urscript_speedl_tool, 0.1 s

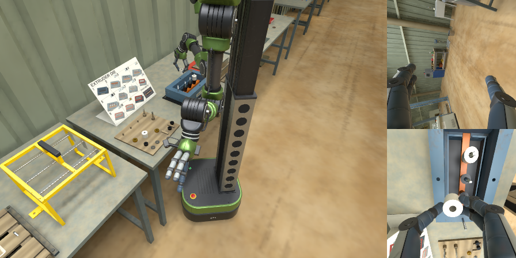R -81 818 1500, 3 100 -5, 90 -5 -44, 25, tips 0 -21 145, 12 21 146, -12 22 146. L -47 600 401, -27 34 -90, 10 94 33, 126, tips 0 75 145, 12 -74 147, -12 -74 147. Base. Camera 1846, 1 68 73, 100 -1 0

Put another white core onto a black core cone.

speedl(in_tool([0.070, 0.095, 0.057, 0.11, 0.06, 0.60]), a=5) # right
rq_move(235) # right
set_thumb([0.000, 0.000, 0.000]) # right
set_index([0.000, 0.000, 0.000]) # right
set_middle([0.000, 0.000, 0.000]) # right
speedl(in_tool([-0.001, 0.001, 0.003, 0.00, 0.00, 0.00]), a=5) # left
rq_move(0) # left
set_thumb([0.000, 0.000, 0.000]) # left
set_index([0.000, 0.000, 0.000]) # left
set_middle([0.000, 0.000, 0.000]) # left
set_base([0.000, 0.000, 0.00])
